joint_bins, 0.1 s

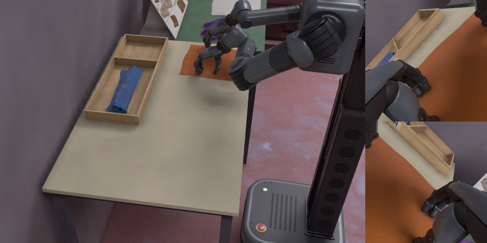R joints -19 47 -7 114 29 -48 16, 465 -397 19, 3 -5 -100, 100 8 2, 46, tips 17 15 124, 26 78 125, 6 78 124, -15 78 121. L joints 51 -2 -86 75 10 -81 91, 467 -200 20, 3 6 -100, -100 9 -2, 46, tips 17 -16 123, 26 -78 124, 6 -78 125, -15 -78 121. Torso joints 745. Base. Camera 227 1426 1120, 16 -75 -65, -98 -21 0

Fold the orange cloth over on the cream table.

129 127 127 125 128 129 127 123 128 128 128 128 128 128 128 128 128 128 128 128 131 127 125 125 131 130 131 122 128 128 128 128 128 128 128 128 128 128 128 128 128 128 128 128
